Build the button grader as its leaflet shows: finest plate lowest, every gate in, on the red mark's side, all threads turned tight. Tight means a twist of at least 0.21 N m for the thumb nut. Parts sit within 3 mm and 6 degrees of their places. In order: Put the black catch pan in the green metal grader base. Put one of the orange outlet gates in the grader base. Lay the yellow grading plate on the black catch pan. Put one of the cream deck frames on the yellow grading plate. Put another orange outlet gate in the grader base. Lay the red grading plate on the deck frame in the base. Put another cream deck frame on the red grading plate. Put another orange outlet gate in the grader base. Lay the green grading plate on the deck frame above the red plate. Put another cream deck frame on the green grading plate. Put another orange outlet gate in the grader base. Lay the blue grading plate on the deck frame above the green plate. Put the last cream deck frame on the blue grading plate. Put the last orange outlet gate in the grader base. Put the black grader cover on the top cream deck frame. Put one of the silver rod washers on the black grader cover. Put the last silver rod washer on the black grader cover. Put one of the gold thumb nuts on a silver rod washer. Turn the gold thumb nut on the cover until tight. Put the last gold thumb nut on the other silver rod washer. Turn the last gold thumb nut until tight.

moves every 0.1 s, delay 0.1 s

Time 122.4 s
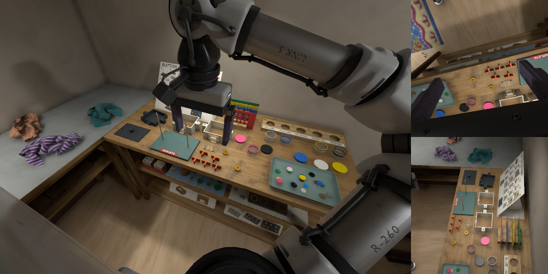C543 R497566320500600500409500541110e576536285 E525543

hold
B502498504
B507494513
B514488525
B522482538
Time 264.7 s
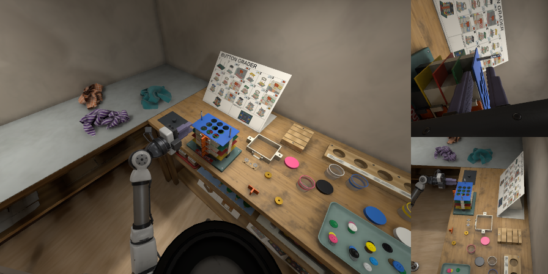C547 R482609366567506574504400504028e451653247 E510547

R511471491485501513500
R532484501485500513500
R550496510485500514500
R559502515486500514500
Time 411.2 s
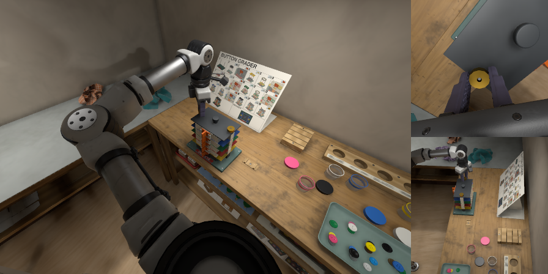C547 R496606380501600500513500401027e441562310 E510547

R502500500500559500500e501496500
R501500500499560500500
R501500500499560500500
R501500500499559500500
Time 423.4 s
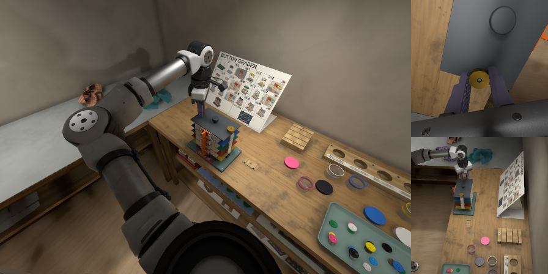C547 R496606380501600501462501408027e441564311 E510547

R501500500500530500500
R501500500500522500500
R501500500500520500500
R501500500500519500500
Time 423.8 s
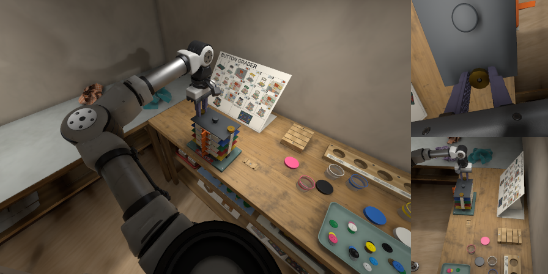C547 R496606380501600501433501425027e441562310 E510547

R501500500500520500500
R501500500500520500500
R501500500500520500500
R501500500500520500500
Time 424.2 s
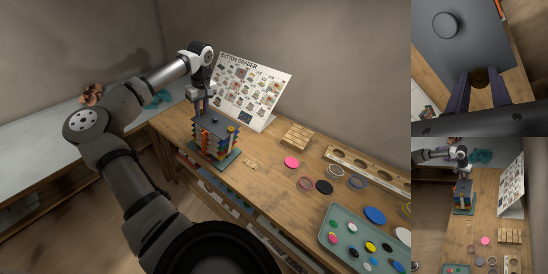C547 R496606380501600501415501447027e441563310 E510547

R501500500499520500500
R501500500500519500500
R501500500500522500500
R501500500500536500500
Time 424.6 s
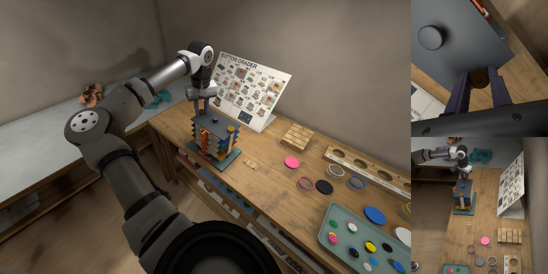C547 R496606380501600500403501478027e441564311 E510547

R501500500500546500510
R501500500500534500500
hold
hold
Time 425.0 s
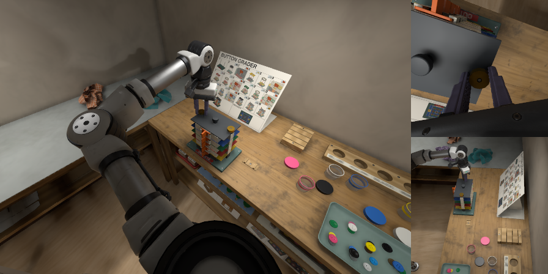C547 R496606380501600500403501522034e441566311 E510547

hold
hold
R500500500500496500500
R500500500500476500500
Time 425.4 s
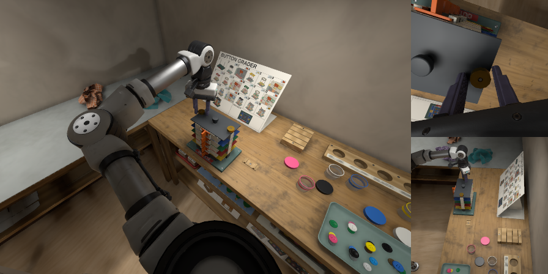C547 R497606380501600500402501520037e441566311 E510547

R500500500500455500500
R499500500500443500500
R499500500500441500500
R500500500500441500500
